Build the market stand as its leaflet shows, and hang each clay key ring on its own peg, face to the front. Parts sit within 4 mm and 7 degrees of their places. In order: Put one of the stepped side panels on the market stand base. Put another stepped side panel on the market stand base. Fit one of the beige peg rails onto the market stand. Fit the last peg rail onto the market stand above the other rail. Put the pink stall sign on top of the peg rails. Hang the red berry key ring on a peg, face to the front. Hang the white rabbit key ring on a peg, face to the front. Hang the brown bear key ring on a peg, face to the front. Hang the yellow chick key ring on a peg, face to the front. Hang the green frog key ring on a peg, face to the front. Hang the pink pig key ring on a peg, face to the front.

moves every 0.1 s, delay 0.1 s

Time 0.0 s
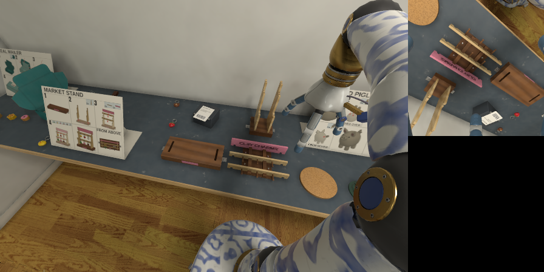C547 R571585335500600500400500508142t500418647i571541647m429541647e541531260 E505547

hold
R500498500
R500493500e500493500
R500486500e500485500
R500480500e500480500
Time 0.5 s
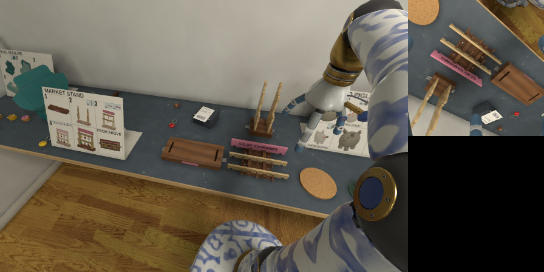C547 R571585335500600500400500508142t500418647i571541647m429541647e541531260 E505547

R500476500e500479500
R500475500e500479500
R500478500e500480500
R500480500e500480500
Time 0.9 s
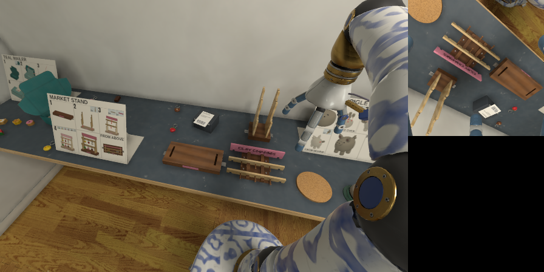C547 R571584335500600500400500508142t500418647i571541647m429541647e541532260 E505547

R500480500e500480500
R500480500e500480500
R500479500e500480500
R500480500e500480500
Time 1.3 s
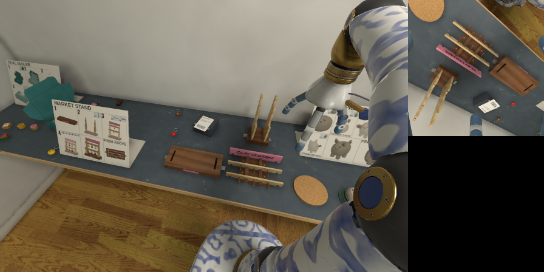C547 R571584335500600500400500508142t500418647i571541647m429541647e541532260 E505547

R500480500e500480500
R500480500e500480500
R500481500e500480500
R501483500e500480500
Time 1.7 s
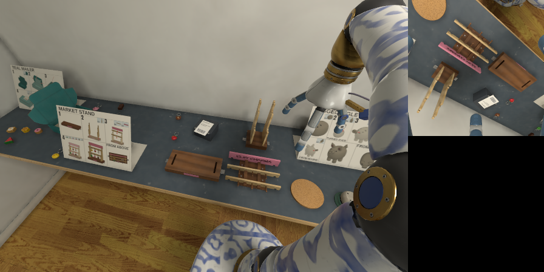C547 R571584335500600500400500508142t500418647i571541647m429541647e541532260 E505547

R501487500e500481500
R500494500
hold
hold
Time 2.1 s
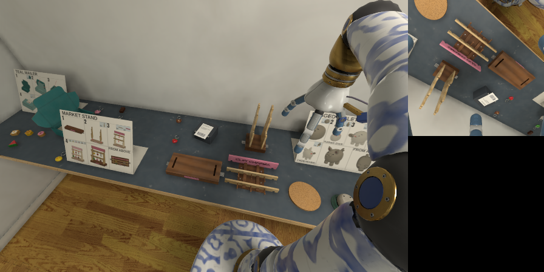C547 R571586335500600500400500508142t500418647i571541647m429541647e541531260 E505547

hold
hold
E503500
E517502
E540504
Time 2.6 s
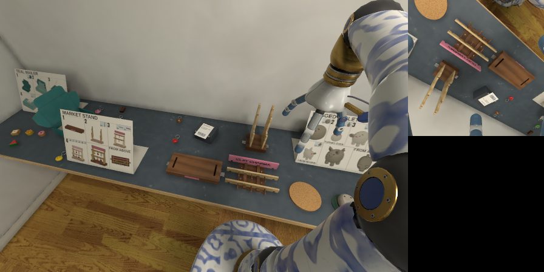C547 R572585335500600500400500509142t500418647i571541647m429541647e541531259 E505547

E568506
E595509
E620511
E640513
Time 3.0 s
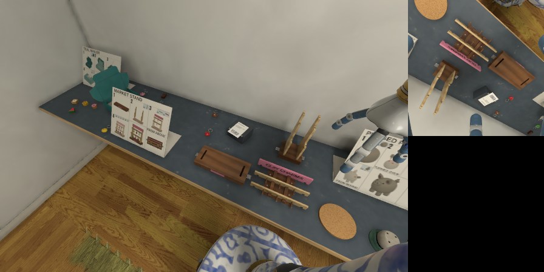C549 R601585308500600500408500539142t500418647i571541647m429541647e548530246 E523549

E655514
E664516
E668516
E665516
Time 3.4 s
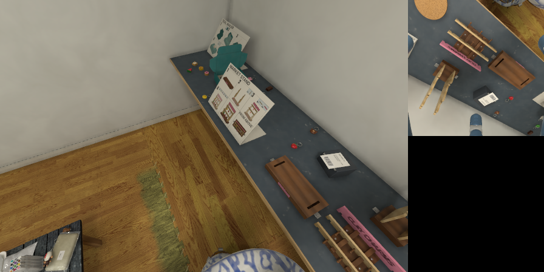C552 R627584239500600500445500584142t500418647i571541647m429541647e548529216 E557552

E655514
E640513
E619511
E595509
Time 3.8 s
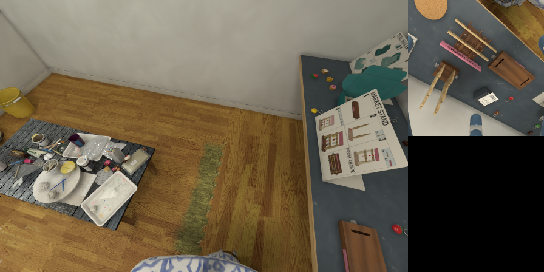C556 R596582149500600500519500598142t500418647i571541647m429541647e524528187 E601556

E567506
hold
hold
hold
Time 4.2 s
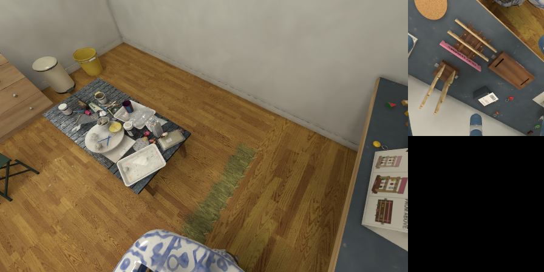C558 R569582125500600500546500589142t500418647i571541647m429541647e511528182 E617558

hold
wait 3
E498500
E487499
E466497
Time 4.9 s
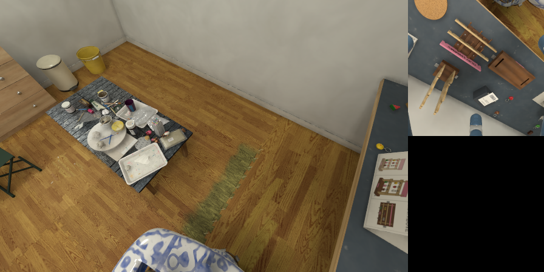C558 R568582125500600500547500589142t500418647i571541647m429541647e510528182 E618558

E439495
E411493
E386490
E365488
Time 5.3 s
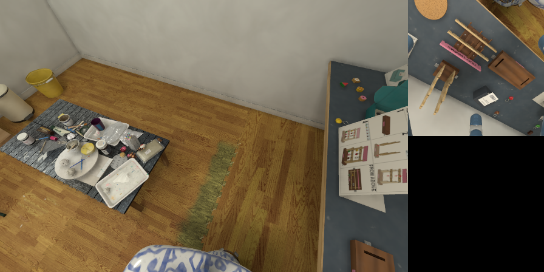C557 R596582148500600500520500598142t500418647i571541647m429541647e524528187 E601557

E348487
E337486
E331486
E332486
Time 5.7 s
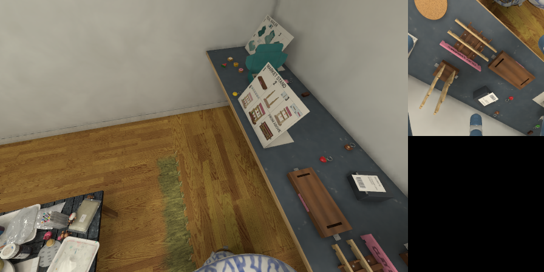C553 R627583225500600500454500589142t500418647i571541647m429541647e547529211 E563553

E339486
E353487
E371489
E393491
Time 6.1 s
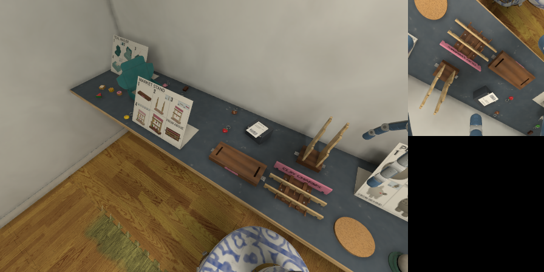C550 R600584308500600500408500539142t500418647i571541647m429541647e548530246 E523550

E420493
E449496
hold
hold
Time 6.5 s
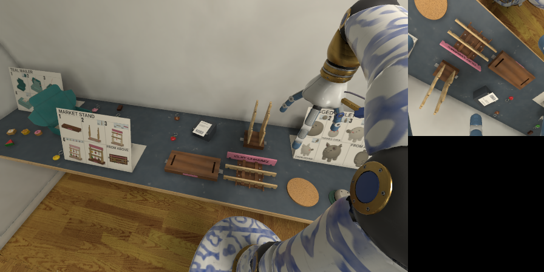C548 R568585338500600500400500505142t500418647i571541647m429541647e540531261 E503548

hold
hold
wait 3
B499502501
B495509504
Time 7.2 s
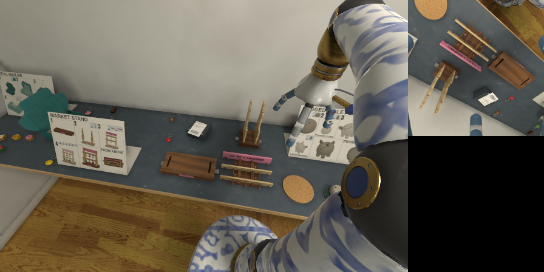C548 R566585339500600500400500503142t500418647i571541647m429541647e539531262 E502548

B490517508
B485523512
B482528514
B481530515
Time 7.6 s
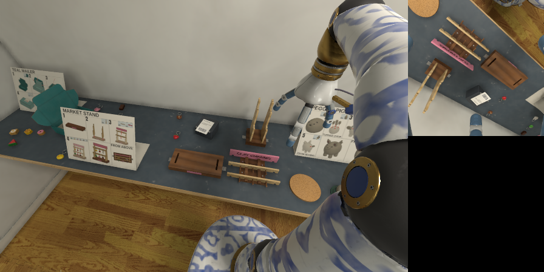C548 R566585339500600500400500503142t500418647i571541647m429541647e541531263 E502548

B481530515
B483528514
B485524512
B489518509
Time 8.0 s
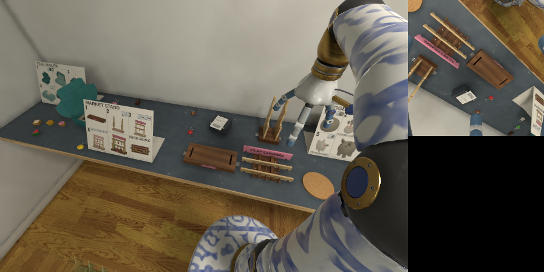C548 R566585339500600500400500503142t500418647i571541647m429541647e541531263 E502548

B495509504
hold
hold
hold
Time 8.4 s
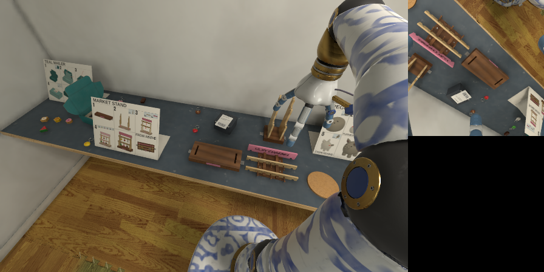C548 R566585339500600500400500503142t500418647i571541647m429541647e539531262 E502548

hold
R500498500t500506500i495497500m505497500
R501496500t500512500i490494500m510494500
R500496500t500511500i490494500m510494500
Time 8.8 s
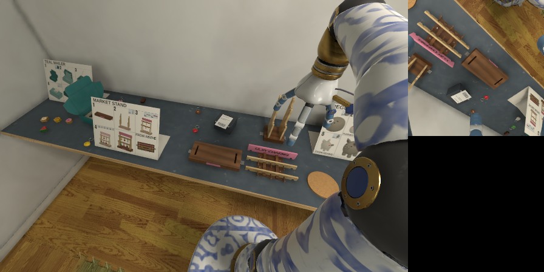C548 R566584339500600500400500503141t500421647i568539647m432539647e539531262 E502548

Rt500509499i491495499m509495499
Rt500506500i491495500m509495500
Rt500505500i490495500m510495500
Rt500506500i490494500m510494500
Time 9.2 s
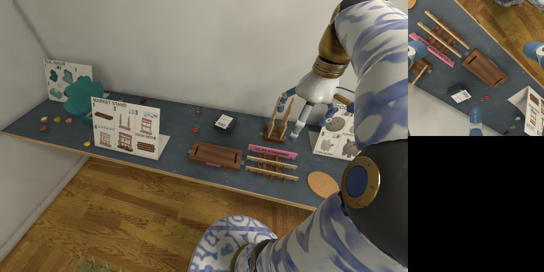C548 R566584339500600500400500503114t500434647i556532647m444532647e539531262 E502548

Rt500507500i490494500m510494500
R498503504500502502500t500508500i490494500m510494500
R494509511501506505500t500508500i490494500m510494500
R490515521502511510500t500508500i490494500m510494500
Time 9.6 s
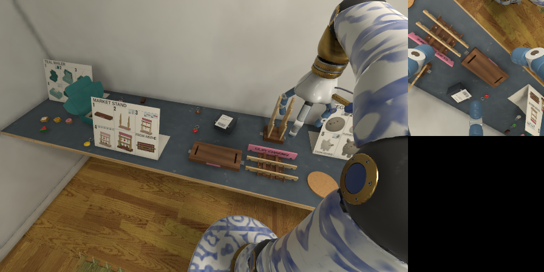C548 R565585341498600501400498506090t500442647i544525647m456525647e540531263 E502548

R486521530503517515500t500508500i490494500m510494500
R482526539503524518500t500509500i489494500m511494500
R480531547502531522500t500510500i494497500m506497500e507506534
R481534555500537525500t500512500i495497500m505497500e505510541
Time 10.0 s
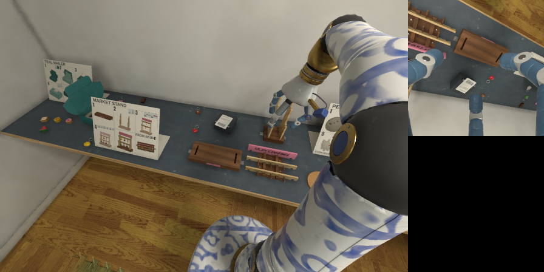C548 R558595355476597508410475535065t500452647i532518647m468519647e542532272 E502548

R484537562498544526500t500512500i497498500m503498500e503513545
R490539566496549526500t500502499i497498499m503498499e501517546
R499543568494554527500t500510497i484491495m515491495e498521547
R510546567493557526500t500504500i499500500m501500500e495525547
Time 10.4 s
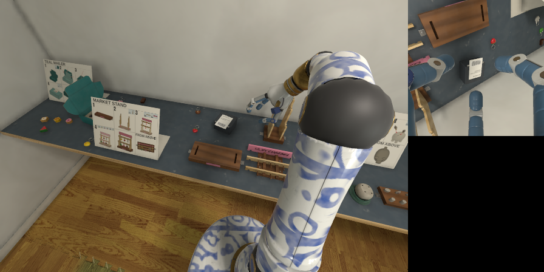C548 R551612384453583528467453582052t500463646i528516646m472516646e544538293 E502548

R522548564493559524500t500508498i491495497m509495497e491528545
R533550558493560523500t500500501i507504502m493504502e487531542
R541548548495559521500e484533538
R547545538498557519500e481534534
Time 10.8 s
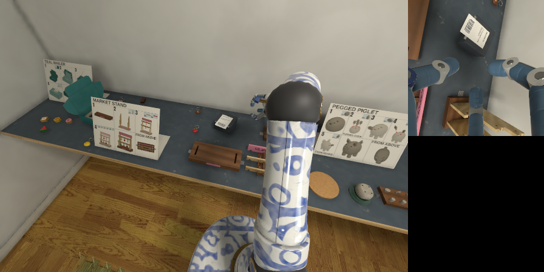C548 R562633411463573558558469576040t500469645i523513645m477513645e541551314 E502548

R550539528500553516500e481533529
R549532520502547513500e481532524
R544525513505542511500e481530520
R537517507506535508500e482526515
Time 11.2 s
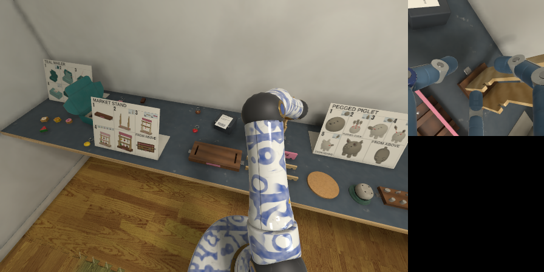C548 R584649423496568573598490515048t500468646i528516646m472516646e533567328 E502548

R530512503506528506500e484522511
R523507502506520504500e488518508
R514504501504513502500e491511505
R506502500e494505502
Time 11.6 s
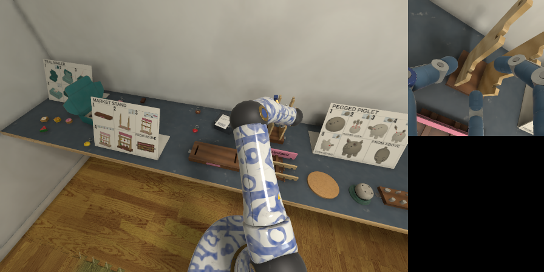C548 R596653425518563576597500478048t500468646i528516646m472516646e528576333 E502548

R501500500501502500500
hold
hold
R506507508
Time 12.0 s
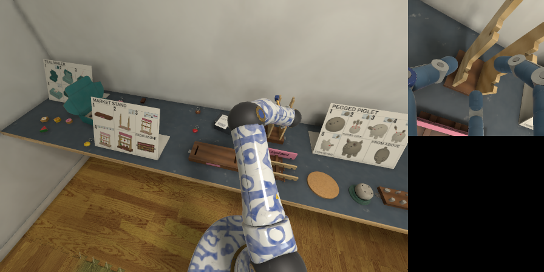C548 R597654425520562576597500474048t500468646i528516646m472516646e527578334 E502548

R512515517
R514521524500499499500
R513523527
R511522527
